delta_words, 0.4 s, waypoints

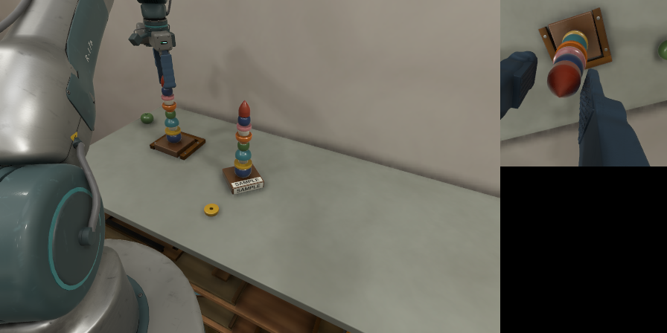R -258 330 883, 0 100 0, -48 0 88, 47. Base. Camera 1352, 2 60 80, 100 -4 0

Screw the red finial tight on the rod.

R left 10 near 15 ccw 52
